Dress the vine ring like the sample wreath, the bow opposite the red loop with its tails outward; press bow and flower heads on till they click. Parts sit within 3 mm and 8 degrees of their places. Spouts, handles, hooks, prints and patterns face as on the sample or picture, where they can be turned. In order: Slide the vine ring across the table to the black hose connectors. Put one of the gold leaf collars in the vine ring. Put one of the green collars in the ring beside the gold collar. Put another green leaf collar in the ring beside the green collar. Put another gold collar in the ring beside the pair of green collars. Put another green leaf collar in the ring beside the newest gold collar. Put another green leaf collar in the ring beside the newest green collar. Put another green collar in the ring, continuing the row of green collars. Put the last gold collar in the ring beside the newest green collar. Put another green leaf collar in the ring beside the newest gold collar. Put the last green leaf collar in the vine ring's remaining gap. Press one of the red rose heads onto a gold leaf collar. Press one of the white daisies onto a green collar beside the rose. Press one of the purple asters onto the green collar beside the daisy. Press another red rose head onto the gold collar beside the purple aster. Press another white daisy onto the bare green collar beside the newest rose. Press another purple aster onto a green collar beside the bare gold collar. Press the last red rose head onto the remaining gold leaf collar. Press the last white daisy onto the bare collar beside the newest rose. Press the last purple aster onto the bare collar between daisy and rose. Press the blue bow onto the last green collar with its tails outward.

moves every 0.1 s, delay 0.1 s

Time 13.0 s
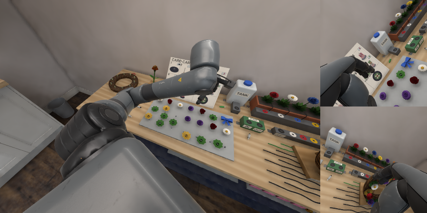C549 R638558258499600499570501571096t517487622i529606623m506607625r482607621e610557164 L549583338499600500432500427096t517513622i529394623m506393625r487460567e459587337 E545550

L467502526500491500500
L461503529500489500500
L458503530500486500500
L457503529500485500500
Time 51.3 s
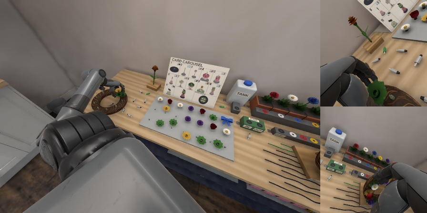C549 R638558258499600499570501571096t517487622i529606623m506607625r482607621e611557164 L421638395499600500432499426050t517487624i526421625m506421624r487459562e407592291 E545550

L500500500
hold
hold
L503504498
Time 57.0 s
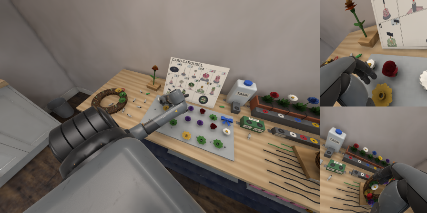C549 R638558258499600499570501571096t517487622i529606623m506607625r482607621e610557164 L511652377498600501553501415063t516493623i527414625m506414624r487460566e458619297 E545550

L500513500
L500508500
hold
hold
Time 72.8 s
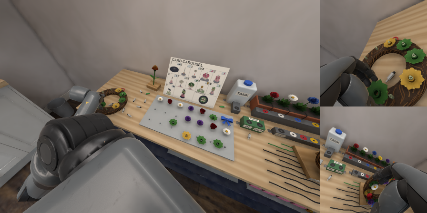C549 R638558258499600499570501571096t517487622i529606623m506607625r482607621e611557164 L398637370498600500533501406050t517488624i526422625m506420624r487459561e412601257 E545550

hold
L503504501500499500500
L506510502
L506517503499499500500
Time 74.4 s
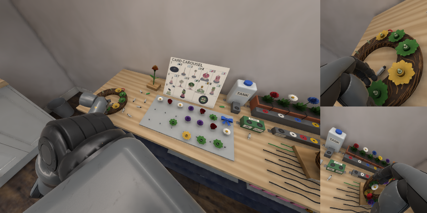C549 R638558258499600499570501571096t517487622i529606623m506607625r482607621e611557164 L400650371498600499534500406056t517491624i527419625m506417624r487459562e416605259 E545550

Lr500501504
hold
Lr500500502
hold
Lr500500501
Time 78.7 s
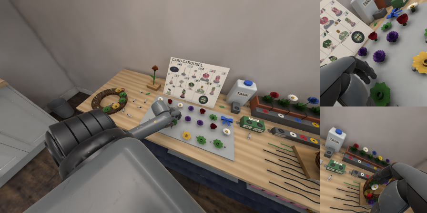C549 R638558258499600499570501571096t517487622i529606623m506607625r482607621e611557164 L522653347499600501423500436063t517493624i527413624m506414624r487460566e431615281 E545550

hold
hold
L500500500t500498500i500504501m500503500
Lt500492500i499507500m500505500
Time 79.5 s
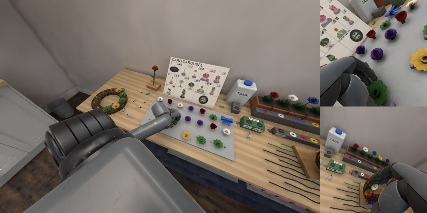C549 R638558258499600499570501571096t517487622i529606623m506607625r482607621e610557164 L522655346499600501423500436051t517488624i527420625m506420624r487460566e431615280 E545550

Lt500497500i500501500r500500499
Lr500500497
Lt500495500i500503500m500502500
Lr500500497
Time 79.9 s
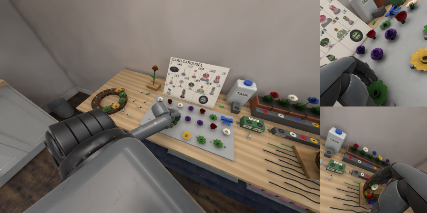C549 R638558258499600499570501571096t517487622i529606623m506607625r482607621e610557164 L522655346499600501423500436051t517487624i527421625m506420625r487460565e431615280 E545550

Li500503500
Lr500499498
hold
L500499500
L500494500
L499487501500499500500
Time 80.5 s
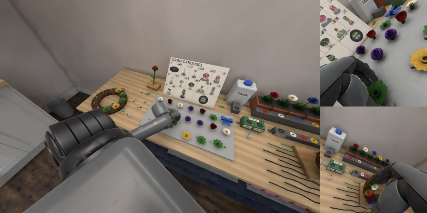C549 R638558258499600499570501571096t517487622i529606623m506607625r482607621e610557164 L522655346499600501423500436050t516487624i526421625m506420625r487459562e431615280 E545550

L496478501500497500500
L492471502500495500500
L481467506499493501500
L469467510499491501500
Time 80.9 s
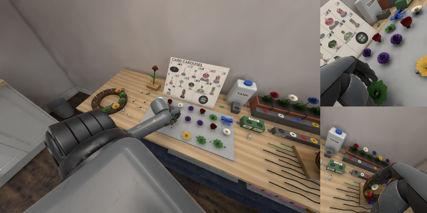C549 R638558258499600499570501571096t517487622i529606623m506607625r482607621e610557164 L519645347499600501427500432050t516487624i526421625m506420625r487459561e429615281 E545550

L460475512500489500500
L455483513500488500500
L451489514500487500500
L450494514500486500500
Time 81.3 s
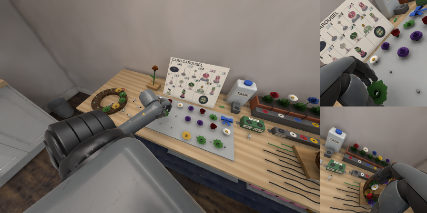C549 R638558258499600499570501571096t517487622i529606623m506607625r482607621e611557164 L504635352499600500438500422050t516487624i526421625m506420625r487459561e424612277 E545550

L450498514500486501500
L450500514500486501500
L451500513500485500500
L450500512500484500500
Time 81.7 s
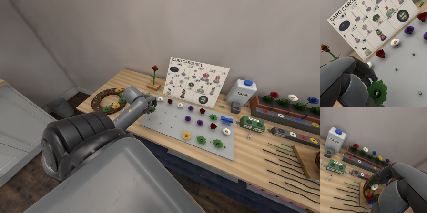C549 R638558258499600499570501571096t517487622i529606623m506607625r482607621e610557164 L479633358499600500458499409050t516487624i526421625m506420625r487459561e419608266 E545550

L449501511500484501500
L449501511501484501500
L450500511501485501500
L449500510500484501500
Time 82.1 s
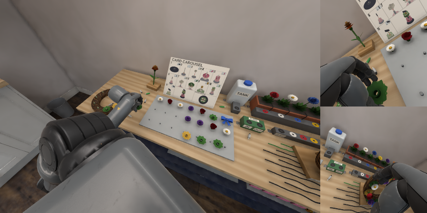C549 R638558258499600499570501571096t517487622i529606623m506607625r482607621e611557164 L457633363499600500481500402050t516487624i526421625m506420625r487459561e418606259 E545550

L449500509500484500500
L448500509500484500500
L449500508500485501500
L449500508500485501500
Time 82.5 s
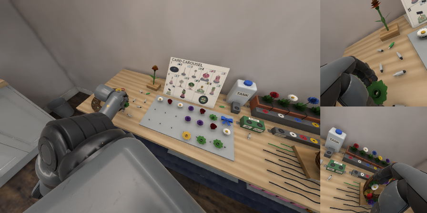C549 R638558258499600499570501571096t517487622i529606623m506607625r482607621e611557164 L437633367499600500501500400050t516487624i526421625m506420625r487459561e417606258 E545550

L449500507500486500500
L449499507500486500500
L449500506500487501500t502496500
L449501505500488501500
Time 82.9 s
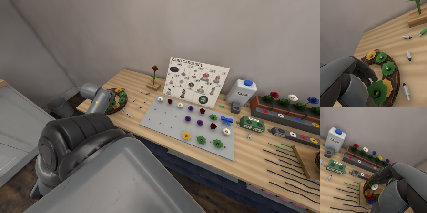C549 R638558258499600499570501571096t517487622i529606623m506607625r482607621e611557164 L415633369499600499523499403050t516487624i526421625m506420625r487459561e416605259 E545550

L449502504501488501500
L451502504501489501500
L457504504500491501500
L465506503500493500500t499496499m500502499e494495506
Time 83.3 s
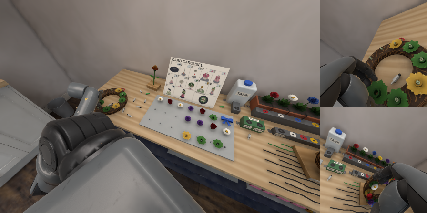C549 R638558258499600499570501571096t517487622i529606623m506607625r482607621e611557164 L390634372498600499541500409050t518487624i526421625m506420625r487459561e413603263 E545550

L477508501500496500500
L487507500500497501500
L495504500
hold
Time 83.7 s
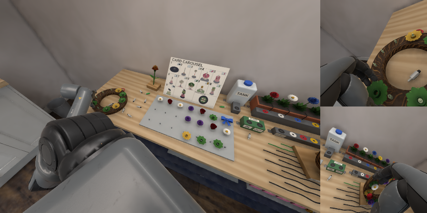C549 R638558258499600499570501571096t517487622i529606623m506607625r482607621e611557164 L382637372499600499547500412050t517487623i526421625m506421624r487459561e412602264 E545550

hold
hold
hold
L502505501
L505511503
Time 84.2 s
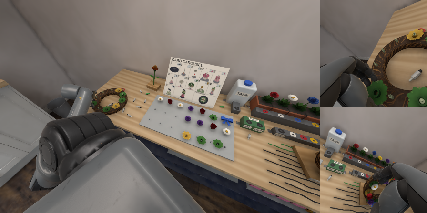C549 R638558258499600499570501571096t517487622i529606623m506607625r482607621e611557164 L381637372498600499547500412050t517487623i526421625m506421624r487459561e412603264 E545550

L506517503
L506521503500501500500
L504519502
L501515501
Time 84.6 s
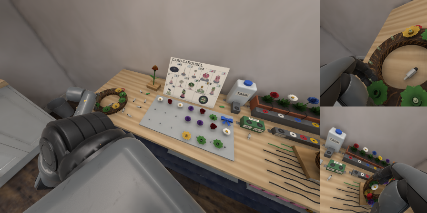C549 R638558258499600499570501571096t517487622i529606623m506607625r482607621e610557164 L384645373498600499546500411050t517487623i526421625m506421624r487459561e415605265 E545550

L500512500
L500510500t500497500i500502500m500501500
L500506500t500499500i500501500
Lt500501500i500499500m500499500
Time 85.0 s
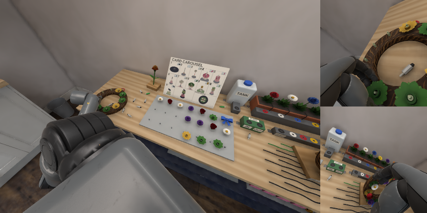C549 R638558258499600499570501571096t517487622i529606623m506607625r482607621e611557164 L384650373498600499546500411050t517487623i526421625m506421624r487459561e416606265 E545550

Lt500501500i500498500
Lt500502500i500498500m500498500
Lt500503500i500497500m500497500
Lt500503500i500496500m500497500
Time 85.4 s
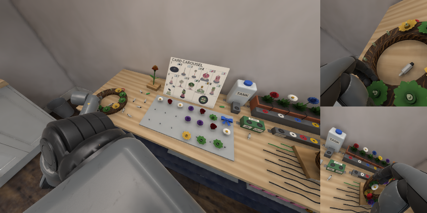C549 R638558258499600499570501571096t517487622i529606623m506607625r482607621e611557164 L384650373498600499546500411054t517489623i527419625m506419624r487459561e416606265 E545550

Lr500501503
Lm500498500r500501504
Lt500500501
Lr500500502
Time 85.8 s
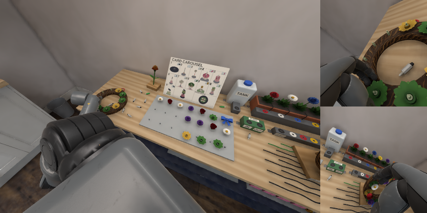C549 R638558258499600499570501571096t517487622i529606623m506607625r482607621e611557164 L384650373498600499546500411059t516492623i527416625m506416624r487460564e416606265 E545550

Lt500499500
Lr500500501
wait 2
L500494500
L501486500500501500500
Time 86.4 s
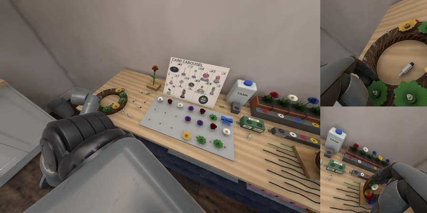C549 R638558258499600499570501571096t517487622i529606623m506607625r482607621e611557164 L384650373498600499546500411059t517491623i527416625m506415624r487460566e416606265 E545550

L505476499500503500500
L512469499500504500500
L525468499500506500500
L538470499500508500500
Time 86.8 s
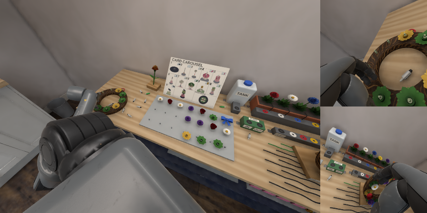C549 R638558258499600499570501571096t517487622i529606623m506607625r482607621e611557164 L388639373498600499542500409059t517491623i527416625m506415624r487460566e414604264 E545550

L546478498500509500500
L551487496500509499500t500502500i500498499m500498500
L553493495500510499500
L554497495499511500500i500498500e503502497
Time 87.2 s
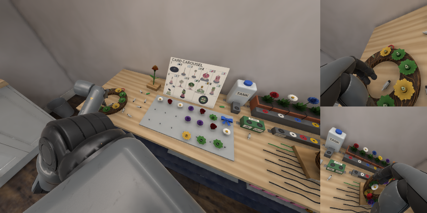C549 R638558258499600499570501571096t517487622i529606623m506607625r482607621e610557164 L411631372498600500528501404061t516492623i527414624m506414624r487460566e415605261 E545550

L553498494499511500500e502502498
L553499493500511499500
L553500491500512499500
L553500490500512500500
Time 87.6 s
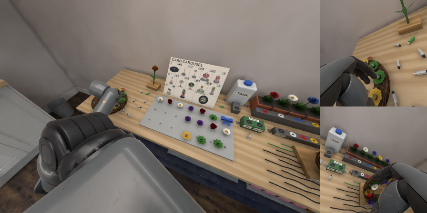C549 R638558258499600499570501571096t517487622i529606623m506607625r482607621e611557164 L432630370498600500513500401062t516492623i527413625m506414624r487460566e417606261 E545550

L553500490500513500500
L554500489499513499500
L552500488499513499500
L551501486500513499500
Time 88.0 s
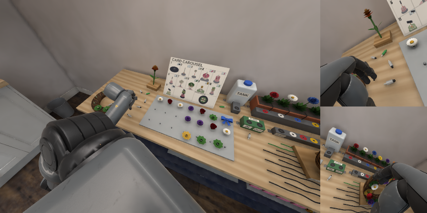C549 R638558258499600499570501571096t517487622i529606623m506607625r482607621e610557164 L458630364498600500491500400062t516492623i527413625m506414624r487460566e419608263 E545550

L551500485500513500500
L552499485500514500500
L552500483500514499500e503503515
L551501482499514499500e504504515
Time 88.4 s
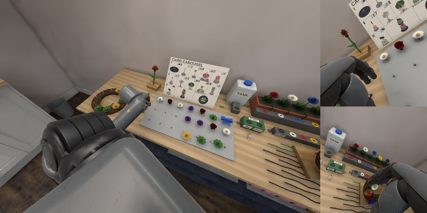C549 R638558258499600499570501571096t517487622i529606623m506607625r482607621e610557164 L481630358498600501471500404062t516492623i527413625m506414624r487460566e421610268 E545550

L550501481499514500500
L550500481500513500500
L549499479500513499500
L549500478500513499500
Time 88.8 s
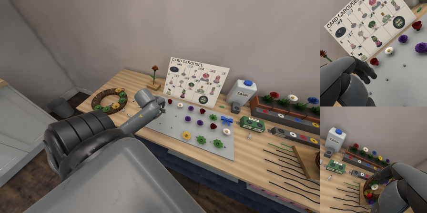C549 R638558258499600499570501571096t517487622i529606623m506607625r482607621e611557164 L500631350498600501455500411062t516492623i527413625m506414624r487460566e424612274 E545550

L548500477500513500500
L548500477499513500500
L548500476499512499500
L548500474499511499500
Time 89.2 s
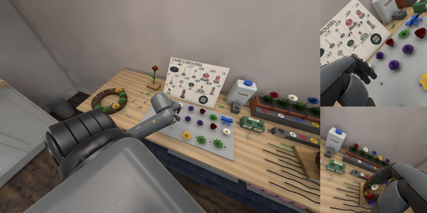C549 R638558258499600499570501571096t517487622i529606623m506607625r482607621e611557164 L521631340498600501439499421062t516492623i527413625m506414624r487460566e432616282 E545550

L547501473500511500500
L546502473500511500500
L545504472500511499500
L545508471499510499500
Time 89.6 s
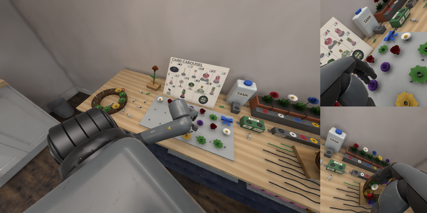C549 R638558258499600499570501571096t517487622i529606623m506607625r482607621e610557164 L544632327498600501425499434062t516492623i527413625m506414624r487460566e448620290 E545550

L541516473499509499500
L537524475500508499500
L527529481500507499500
L516530488500506500500
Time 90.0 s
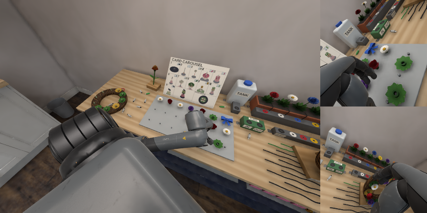C549 R638558258499600499570501571096t517487622i529606623m506607625r482607621e610557164 L559640317498600501418499443063t516492623i527413625m506414624r487460566e456621291 E545550

L507525495499504500500
L502517499499502499500
L500509500500501499500
hold
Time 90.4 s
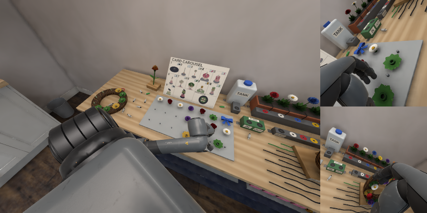C549 R638558258499600499570501571096t517487622i529606623m506607625r482607621e610557164 L562649315499600500415499447063t516492623i527413625m506414624r487460566e457621290 E545550

hold
hold
L500506500
L500512500
L500514499
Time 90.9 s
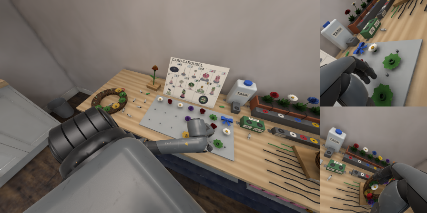C549 R638558258499600499570501571096t517487622i529606623m506607625r482607621e610557164 L562650315499600501415499447063t516492623i527413625m506414624r487460566e456621290 E545550

L499513500
L500508500e497499502
L500503500
hold
